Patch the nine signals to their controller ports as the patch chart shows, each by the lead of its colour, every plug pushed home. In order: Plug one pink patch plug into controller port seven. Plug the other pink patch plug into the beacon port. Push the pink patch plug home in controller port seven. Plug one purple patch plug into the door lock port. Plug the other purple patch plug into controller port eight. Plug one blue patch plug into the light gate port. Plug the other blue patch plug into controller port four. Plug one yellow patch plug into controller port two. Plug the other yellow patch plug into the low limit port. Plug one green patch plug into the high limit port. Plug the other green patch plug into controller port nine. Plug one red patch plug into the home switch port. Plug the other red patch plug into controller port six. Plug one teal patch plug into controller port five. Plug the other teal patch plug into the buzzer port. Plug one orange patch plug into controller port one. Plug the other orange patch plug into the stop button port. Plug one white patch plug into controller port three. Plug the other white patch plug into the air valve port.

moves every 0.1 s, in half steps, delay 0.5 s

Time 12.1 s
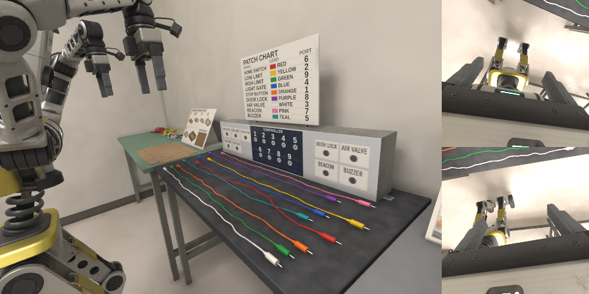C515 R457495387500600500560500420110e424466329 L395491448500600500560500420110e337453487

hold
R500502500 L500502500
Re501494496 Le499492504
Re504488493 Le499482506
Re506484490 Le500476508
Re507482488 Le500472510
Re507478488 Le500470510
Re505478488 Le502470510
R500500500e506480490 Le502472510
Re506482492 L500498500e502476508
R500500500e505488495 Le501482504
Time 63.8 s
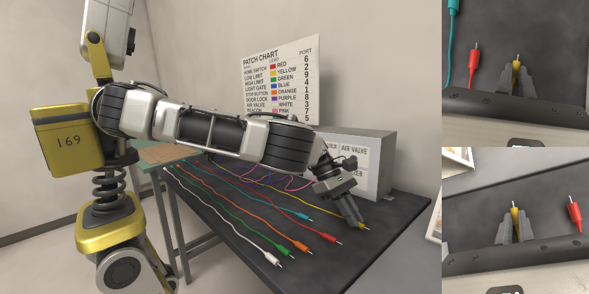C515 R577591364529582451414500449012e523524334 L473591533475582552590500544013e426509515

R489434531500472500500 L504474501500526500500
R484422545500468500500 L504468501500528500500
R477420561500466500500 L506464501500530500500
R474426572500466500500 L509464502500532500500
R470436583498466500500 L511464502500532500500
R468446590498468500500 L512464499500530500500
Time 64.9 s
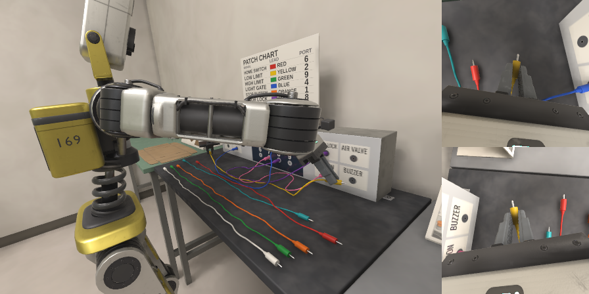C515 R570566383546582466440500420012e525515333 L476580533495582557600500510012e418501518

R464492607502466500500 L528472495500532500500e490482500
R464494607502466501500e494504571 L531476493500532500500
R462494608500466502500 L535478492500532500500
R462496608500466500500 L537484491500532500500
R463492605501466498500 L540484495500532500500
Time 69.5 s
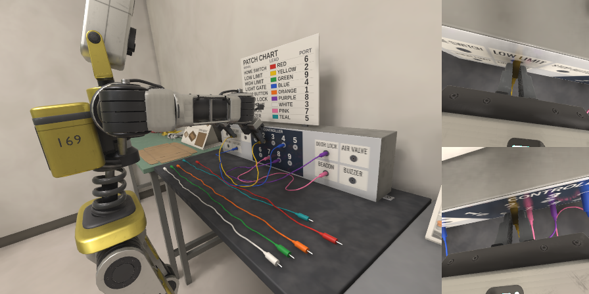C515 R542561486546585528552500415012e511512399 L512562535550581530552500415012e416494518

R484462475500520500500 L468474485500498500500
R475456448500526498500 L442478483500490502500
R473458422500532498500 L424492483500480502500e444488507
R478474400500534498500 L420508484500470500500e448496506
R484494389498534500500 L423518486500464500500e460502503
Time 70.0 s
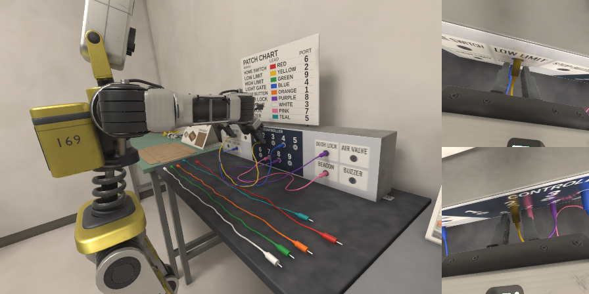C515 R541561485546585527551500414022e511512398 L511561535549582530552499415022e415494518

R489512385498536500500 L427524489500462500500e470510503
R491522385498536500500 L434522491500464500500
R493526384498534499500e525498434 L434524491500464500500
R493530384498534499500e524476435 L434524489500464502500
R495532384498536500500e521464433 L434522489500462502500
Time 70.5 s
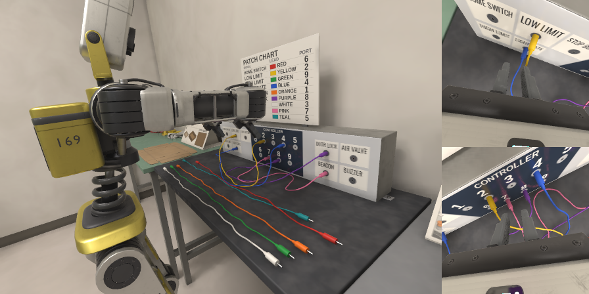C515 R534551467553584515527500404022e518509390 L493559531544582538566500425022e403491520

R495534384498536500500e516470437 L434522489500462500500
R493534384498536500500e514476437 L432522490498464500500e476522502
R493534384498536500500e506474437 L432522490498464500500e476526502
R493534384498536500500e505490435 L434522489500464500500
R494532386500534500500e501504428 L435522487500464500500
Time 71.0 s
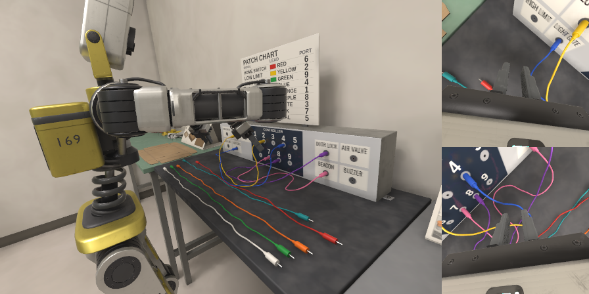C515 R532556439556583499499500400022e525509372 L477564528530582550586500448022e396494521

R492534387498534500500e498500431 L433522487500462502500
R492532387498534500500e494496430 L431522488500462502500
R492530387500536500500 L431522488500464500500
R492532387500536500500 L433522485500464500500
R492532389498534499500 L433522485500464500500
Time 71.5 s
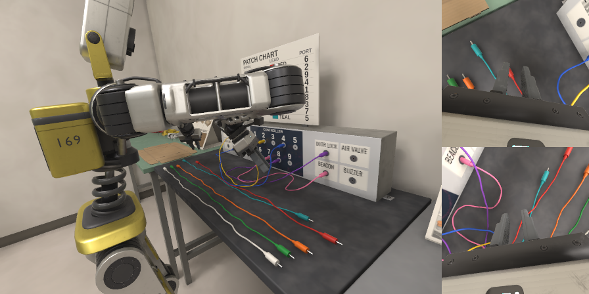C515 R530566406552583479464500407022e528503354 L457571525510582557599499483022e390499521

R491530391498534499500 L433522485498462500500
R490528396500534498500 L437520486498462500500
R492526405500532500500 L443518487500464502500
R493522426498530500500 L456514488500468502500
R496514450498524499500 L468510493500474500500
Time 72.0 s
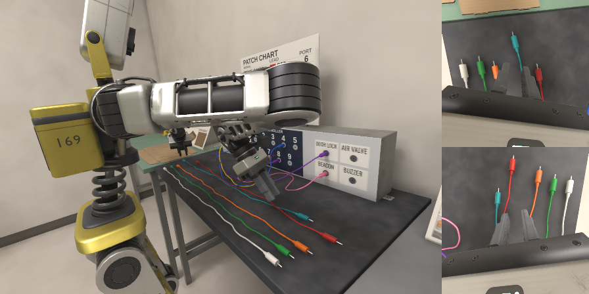C515 R528574375543583464436500423022e526504332 L439577521490582557598499518022e386502521

R498506474500514498500 L483506498500486500500
hold
hold
hold
hold
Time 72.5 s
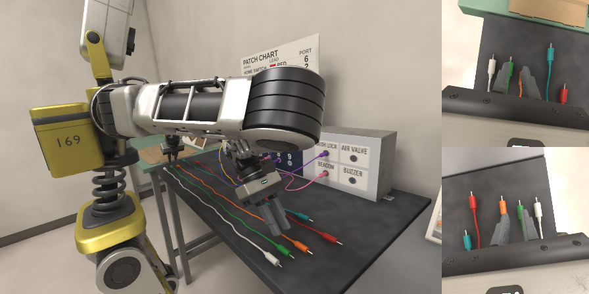C515 R526581351531582452416500445022e517507312 L424581518472582550588500548022e381505520

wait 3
R500516500 L500516500500498500500
R500532500500502500500 L500530500
R500536500 L500536500
R500532500 L500532500
R500524500 L500524500
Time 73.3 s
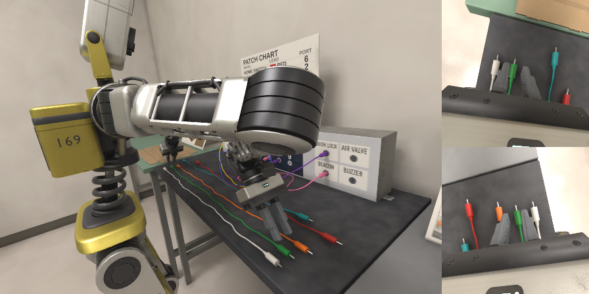C515 R526582349530582451414500448022e515508310 L422582518470582549586500552022e381505520

R500516502 L500516500
R500508502 L500510500
hold
hold
R500500498500500502478 L500498500500500500478
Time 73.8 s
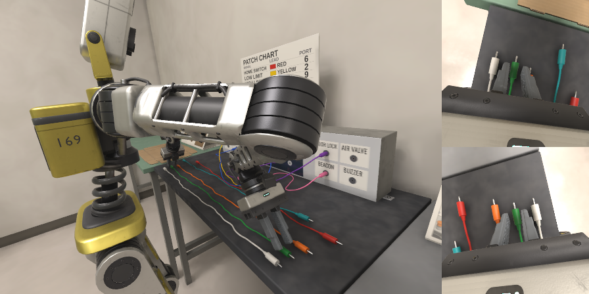C515 R526588349530582451414500449022e517510312 L422589518470582549585500552022e384507520

hold
R500500500500500500500
hold
hold
hold
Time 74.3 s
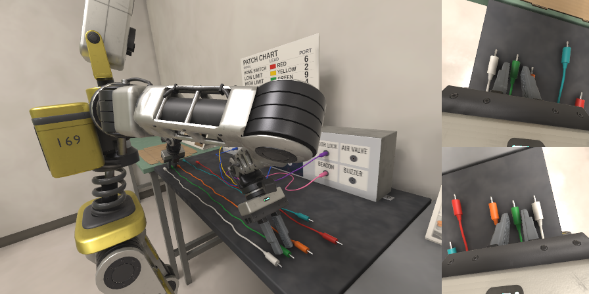C515 R526591349530582451414500449022e517511313 L422591518470582549585500552022e385508520

R498478511500490500500 L510486500500510500500
R497456523500478500500 L523470501500522500500
R500438541500470500500 L539460509500530500500
R504430559500466500500 L552458520500534500500
R513434579500464500500 L562460528500536500500
R520444592500462500500 L569462531500538500500
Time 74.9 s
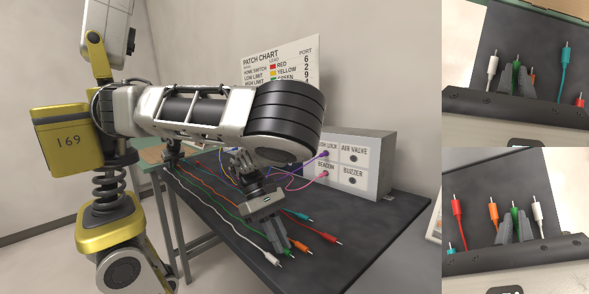C515 R526591349529582451414500449012e517511313 L422591518470582549585500552013e385508520

R526456601498462500500 L571464532500538500500
R529466604500464500500 L572468534500536500500
R534476607502464500500e522476575 L572470536500536500500
R536484609502462500500e517478572 L574470536500538498500
R536486609500462500500e513486571 L574472536500538498500
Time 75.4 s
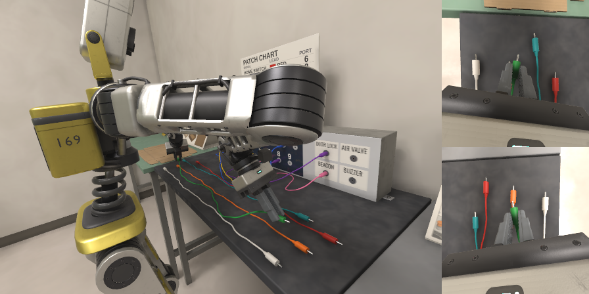C515 R526575362541582461431500427012e520506317 L434581521484582555596500528013e384505520

R534488609500462500500 L572474534500538500500
R537490611502462500500 L574476536502536500500
R536492609502462500500 L572478536500536500500
R536490609502464500500 L574480536500538500500
R536490609502464500500 L574482536500538498500
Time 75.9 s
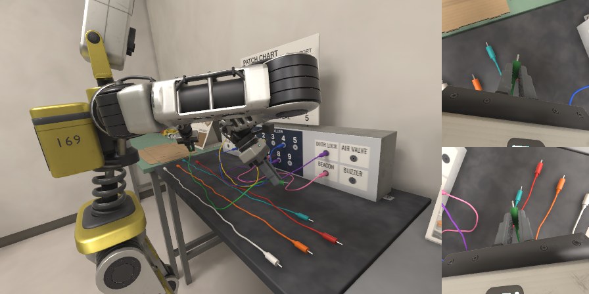C515 R535567390552582477460500408012e527501337 L453572531504582557600500493013e387501521

R537494611502462500500 L574490536500536498500e535492500
R536500609502462500500 L572502536500536500500e539492499
R537512604502462500500 L568522533502538500500
R537526594502462500500 L558542529502538500500
R529554563502462500500 L542556521500536500500
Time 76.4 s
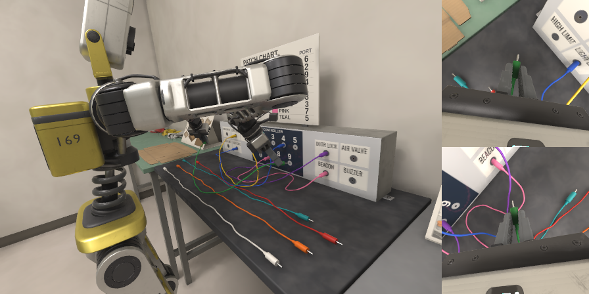C515 R544564420557582496493499400012e528499354 L473566540523582552591501460013e393499521

R519578528502464500500 L527560510500536500500
R508574506500468500500 L515552501500532500500
R502554501500474500500 L506538499500526500500
R500530500500484500500 L500520500500516500500
hold
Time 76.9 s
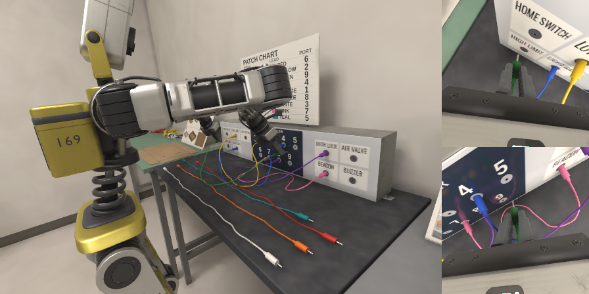C515 R554565448555582516528500404012e526501370 L492569549539582542572500431013e403499521

hold
hold
hold
hold
L500502498
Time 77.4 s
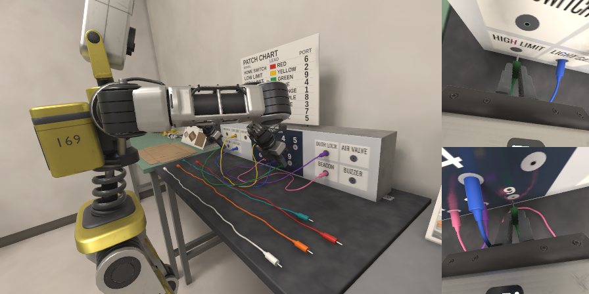C515 R556580452549582529551500414012e526509369 L496580551549582531553500415013e406504521

hold
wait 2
R503498497 L497498505
R505496497 L496496509
R509496502 L503496512
R512498505 L509498510498502500500
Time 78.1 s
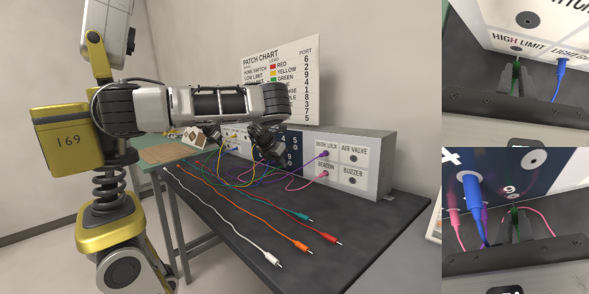C515 R556581452549582530552500415012e526509369 L496581551549582530552501415013e406504521

R514500507 L512500507
R514500509 L514500507500500500500
R519498510 L519498510
R526498512 L522498513
R528498512501500498500 L524498515
R529498511 L524498515
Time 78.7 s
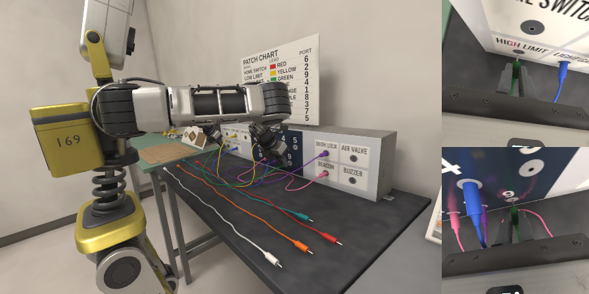C515 R558580452549582530552500415012e526509369 L497580553549582530552500414013e407504521

R527498508
R524496507 L516498508
hold
hold
R509498504 L505500503
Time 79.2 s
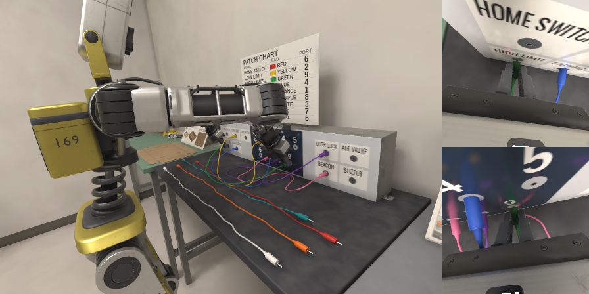C515 R561580454548583529552500415012e525510371 L499580554548583529552500414013e411505520

R498498500 L496500499
R496498499 L495500497
L495500497
hold
hold
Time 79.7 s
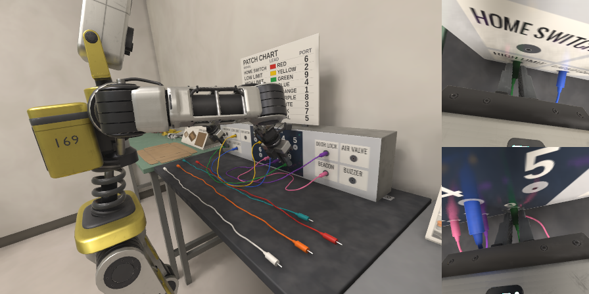C515 R561580454547583529553500415012e525510372 L500580555548583529552500414013e412505520

R496500499500500500510 L495500497500500500510
hold
hold
hold
R497492495500506500500 L498496499500494500500
R486478485500516500500 L491486496500484500500
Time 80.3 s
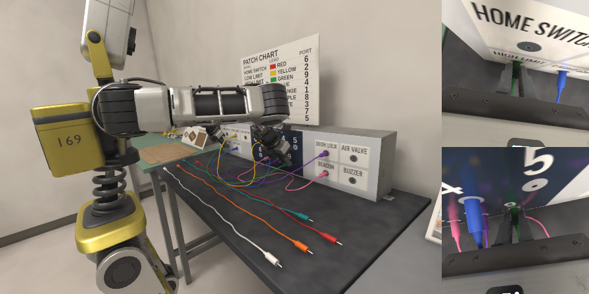C515 R561580454549582530552500415012e526510371 L500580555549582530552500414013e410505520

R475464471500524500500 L482478492500476500500
R467456455500532500500 L472474486500468500500e486476501
R465452440500536500500 L466474479500464500500
R468456425500538500500 L461472476500464500500
R474464416500538500500 L459476475498464500500
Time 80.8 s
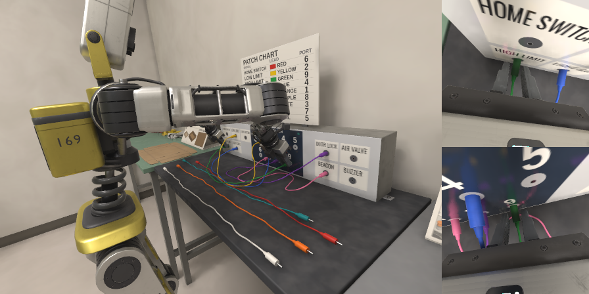C515 R560580454549582529551500414022e526509370 L499580554549582531553500415023e409505520

R482474408498538500500 L459478473498464500500
R489484404499536502500e504484448 L458480471500464500500
R497492400500536502500e501484444 L456482471502464500500
R501498399498538500500e500494440 L456484469500464500500
R505504400498538500500e498504441 L458486469499464502500
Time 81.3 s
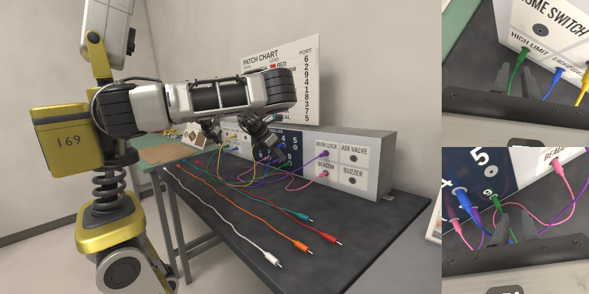C515 R551567438556582512521500402022e527503364 L490573549537582544577500436023e405500521

R509506401498538500500e496504439 L458486469500464502500
R511512401498538500500e493504444 L455492466500464500500
R510512403500538500500 L453496466500464500500
R510510403500536500500 L455500467500464500500
R509514401498536500500 L457510467500464500500
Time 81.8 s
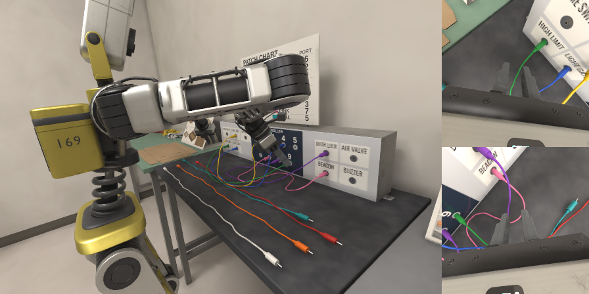C515 R549564412557582493487500401022e528499349 L479568541520582554594500465023e400498521

R510516403498536500500 L460522468500464500500
R508520405500536500500 L465534473499464502500
R509526409500536500500 L470540478499464502500e532514496
R509536416500538500500e485510462 L478544485500464500500e534514496
R507544426498538500500 L486546491500464500500
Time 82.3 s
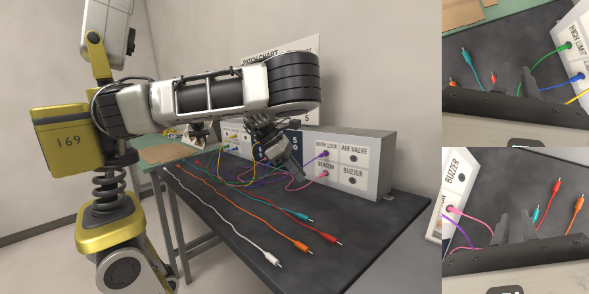C515 R552567386551582474454500411022e526501332 L466566532502582558600499498023e401497521

R504544446500534500500 L490542494500466500500
R500540467500530500500 L493532496500470500500
R501526485500520500500 L495518497500480500500
R501512496
R500502500500502500500 L500502500500498500500
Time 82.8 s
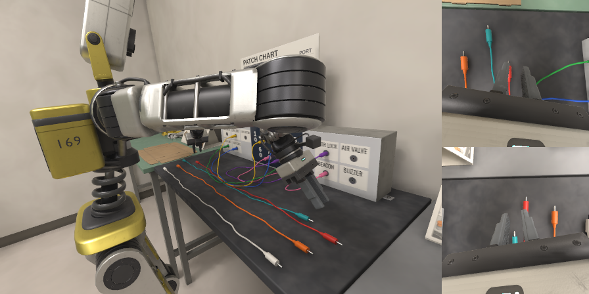C515 R554574361539582458426500432022e520504318 L458576526482582555595500532023e406501521

hold
hold
hold
R500500500
L500498502
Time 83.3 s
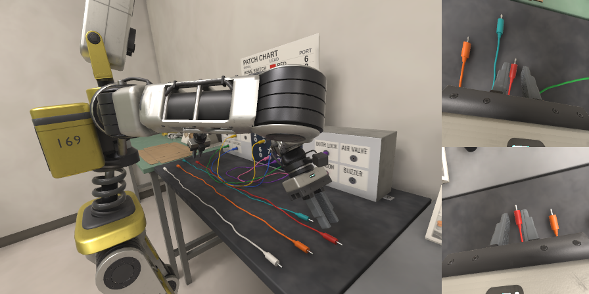C515 R555582355530582451415500447022e520507318 L457582526472582550587500549023e412505520

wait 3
R500516500 L500516500
R502530500500502500500 L500532500
R502536500 L500536500
R500532500 L500532498
R498524500 L500524498
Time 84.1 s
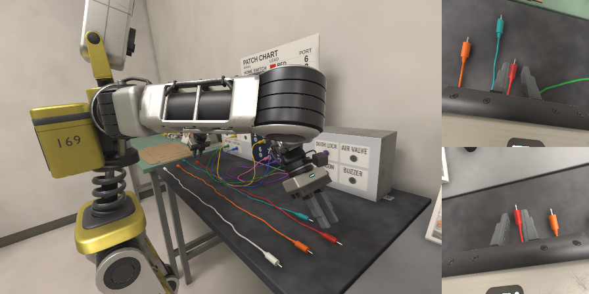C515 R555582355530582451415500447022e520507318 L457582526472582550587500549023e412504520

R500516500 L500518500
hold
R500502500
hold
R500500500500500500478 L500500500500498498477
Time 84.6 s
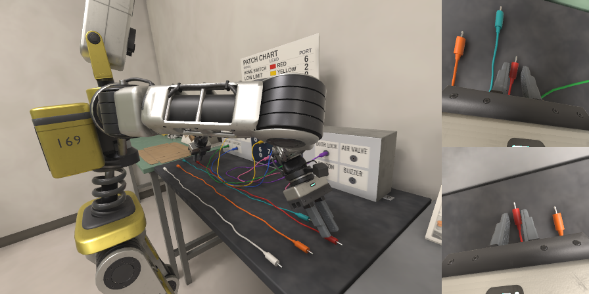C515 R555589355530582451415500448022e521509320 L457589526471582550587500549023e414508519

hold
L500500498498500500500
hold
hold
hold
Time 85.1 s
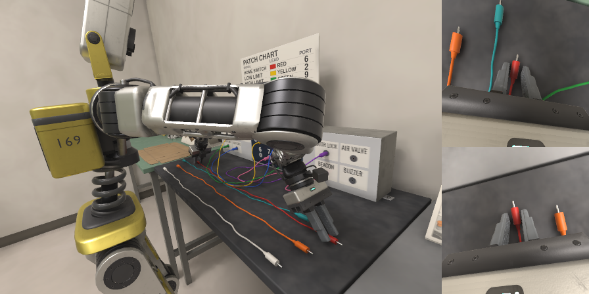C515 R555591355530582451415500448022e521510321 L457591526472582550587500549023e415509519

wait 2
R497478507500490500500 L500492502500508500500
R494452518500480500500 L502484501500518500500
R489430531500474500500 L502474501500524500500
R486420544500470500500 L505466503502526500500
R483424566500466500500 L505462503500528500500
R481436585498466500500 L507460503500528500500
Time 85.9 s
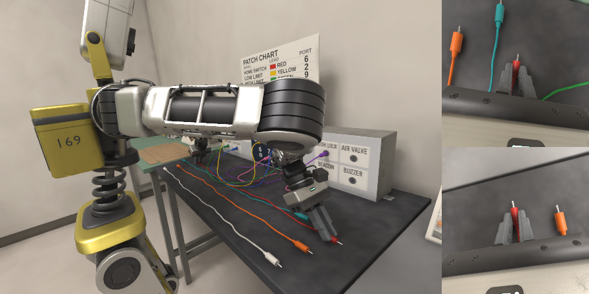C515 R555591355530582451415500448013e521510321 L457591526472582550587500549012e414509519

R481456603498466500500e526478566 L510462506500528500500e484490502
R481472611500466500500e527482578 L510462508500528500500e474478502
R482482613500466500500e523486581 L513464511500528500500
R482484613502466500500 L517464512500528500500
R482486615502468500500 L522468513500528500500
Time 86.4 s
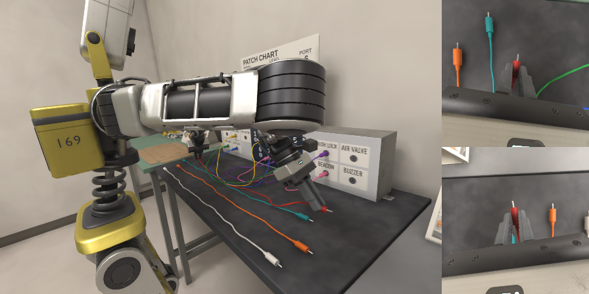C515 R552573365541582461430500428013e521504319 L458583526483582555596500530012e408504520

R480486616500466500500 L525470517500528500500
R480484616500466500500 L525474521500528500500
R480484616502466500500 L528478522500528500500
R480484616502466500500 L530482522500528500500
R480484616500466500500 L532484523500528498500
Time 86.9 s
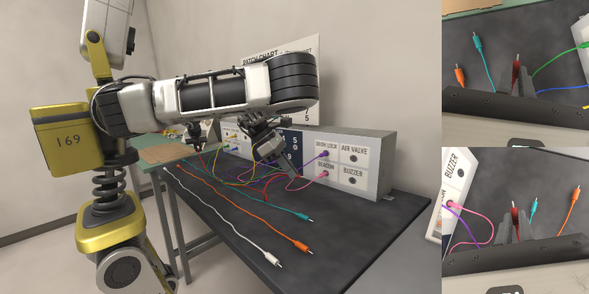C515 R547565394552582475456500410013e527500340 L461573528498582557600500504012e401499521

R480482616500466500500 L532486523500530498500
R478482616502466500500 L532486523502528500500
R478484614502466500500 L532488523502528500500
R478484614502466500500 L534488523500528500500
R478484616500464500500 L532490523500528500500
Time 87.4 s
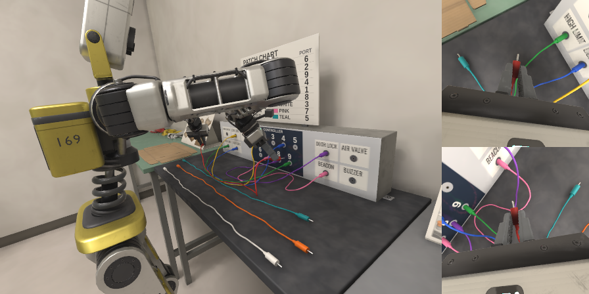C515 R541561426557582492486500401013e527499362 L469567534513582556597500477012e397497521

R478486616500464500500 L534490521500528500500
R480494616502466500500 L534492521500530500500
R483506611502468500500 L534492521500530500500
R492542588502470500500 L534496521500528498500
R502576559502474500500 L534498521500528498500
